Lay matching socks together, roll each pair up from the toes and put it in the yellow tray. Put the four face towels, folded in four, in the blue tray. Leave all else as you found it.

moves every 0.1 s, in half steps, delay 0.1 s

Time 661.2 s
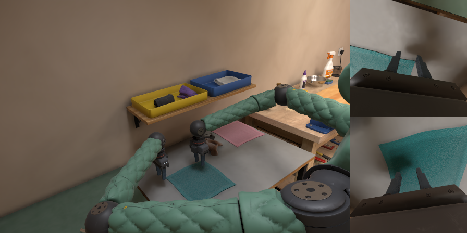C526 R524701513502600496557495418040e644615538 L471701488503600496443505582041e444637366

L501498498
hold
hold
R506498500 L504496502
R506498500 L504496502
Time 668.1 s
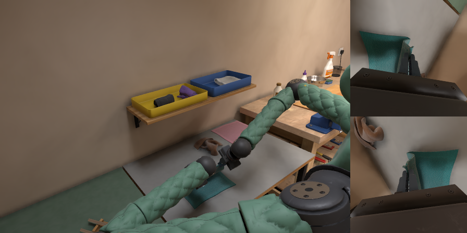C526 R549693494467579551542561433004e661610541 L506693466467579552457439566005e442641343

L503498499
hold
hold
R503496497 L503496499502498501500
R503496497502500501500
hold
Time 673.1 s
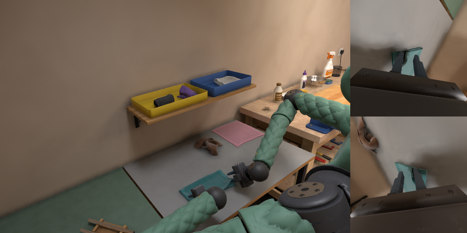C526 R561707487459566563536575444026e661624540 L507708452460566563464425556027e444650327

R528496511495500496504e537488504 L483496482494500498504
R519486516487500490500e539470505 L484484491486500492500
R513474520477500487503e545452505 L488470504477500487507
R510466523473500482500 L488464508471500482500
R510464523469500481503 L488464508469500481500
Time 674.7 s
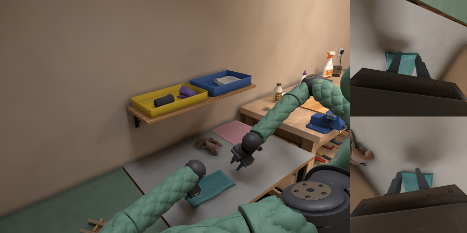C526 R569697496478591535548542423036e681605541 L499697451477591536450458575037e440634328

R534492527482528497500e538496496 L539496527491468485500e503520577
R533492524482528497500 L537496526491466485503e506516576
R530488521484528496500 L538496524491466485500
R530490521484528496500 L540496525491468485500
R530490521484528498500 L540496525491468485500
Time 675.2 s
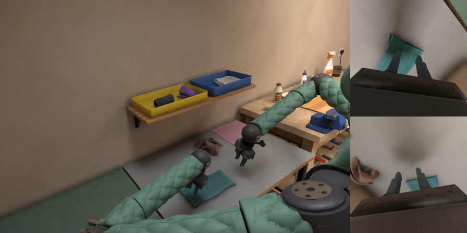C526 R577695503488596525528528408039e691604540 L509697458481596522425472559040e441639345

R532490522482528497503 L539496527491466485500
R534490522483530495500 L539496527491466485500
R532490522484530496503 L539496527491468485503
R530490521484528498500 L540496525491468485500
R528490520482528497500e529498492 L540496525491468485500
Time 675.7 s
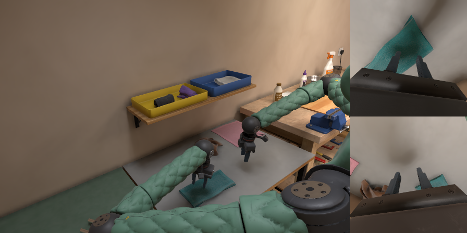C526 R585693509496599512502512401043e703605538 L519696465490599509407488535043e445645361

R528490520483528495500 L540496525491466485500
R528488520484528496500 L537498526491466485500e519520549
R523490518489530500500 L540506529495468491500e521520554
R520492515495534502503 L545510533500470500500
R518494514497536501500 L547514534500470504500
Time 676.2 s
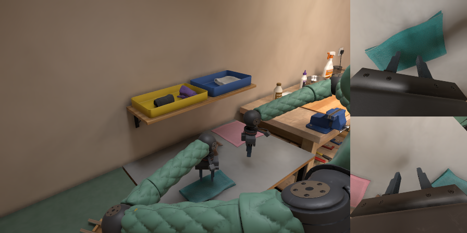C526 R592691515499600499476499403043e713605535 L529697473499600500400499506043e449650374

R516494513497536501504 L546514531500470506500
R514494514497534501500 L544514531500470506500
R514492514497534501505 L545514533500470506500
R516492513497534501500e517500494 L545514533498470506500
R516494513497536501500e513498494 L546516531498470504500
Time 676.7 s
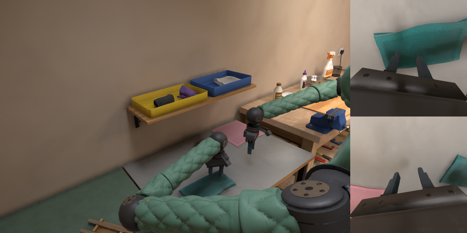C526 R596690519497600497446496416048e720606533 L541702482494600498403494478043e458657390

R516494513497536501500 L546516531500470504500e537510558
R516492513497536501500 L546514531500470506500e531482567
R516490513499534502500 L545512533500470506500e534484566
R514494512499532502500 L542514530500472504500e538506554
R508494507499522502500 L527508519501480503500
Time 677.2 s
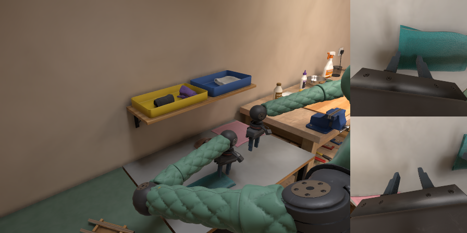C526 R601689523495600496422494438048e726605530 L554706491490599494413489453043e467657406

hold
hold
L500496496
hold
hold
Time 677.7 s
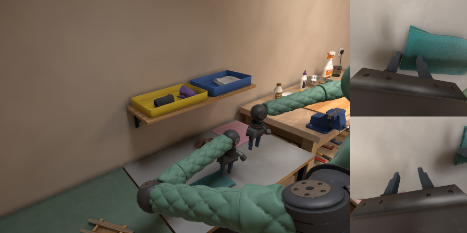C526 R601688524494600496418493443048e728605530 L556707493490599494416488447043e470658410

L499496497
R498498495
R498496495
hold
L499498497
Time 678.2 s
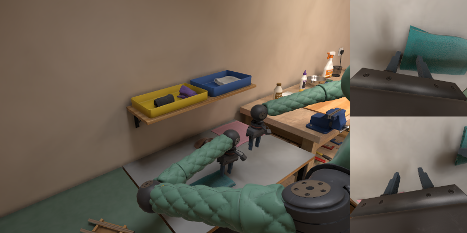C526 R601688524494600496418493443048e728605530 L556707493490599494416488447043e470658410

hold
Le500490506
Le493466512
Le490446520
Le490442520
Le492440520
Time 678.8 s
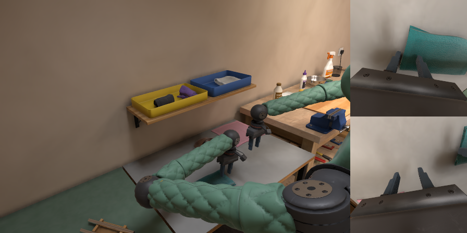C526 R601688524494600496418493443048e728605530 L556707493489599494416488447043e468652411

Le492440519
Le497448518
hold
hold
hold
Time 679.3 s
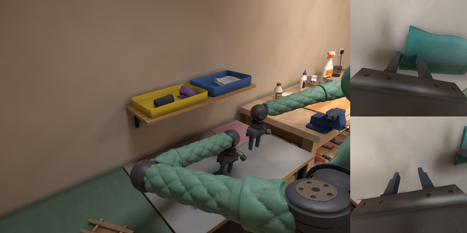C526 R601688524494600496418493443048e728605530 L556707493489599494416488447043e466638415

L500504496e503502503
L502512494e503504503
L503518493
L503518493
L500516494501500498500
